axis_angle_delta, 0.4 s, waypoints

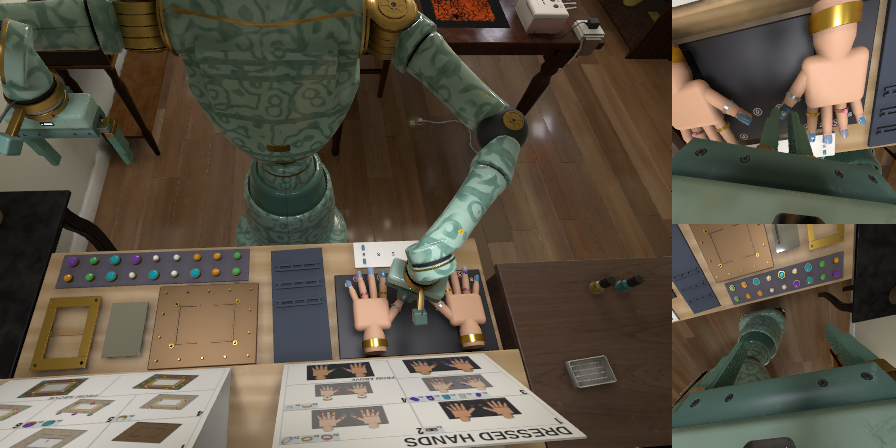R 358 -295 1142, -1 1 -100, 1 -100 -1, 110. L 534 285 869, 0 0 -100, -39 -92 0, 13. Base. Camera 784 75 1682, -47 7 -88, 5 100 5

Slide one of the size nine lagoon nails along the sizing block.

right position: 0.0 0.0 -0.1; rotation: -0.26 0.93 0.26 0.2
left position: -1.8 -0.9 0.6; rotation: 0.00 0.01 1.00 7.5; gripper: 2.1
base: 0.0 0.0 0.0
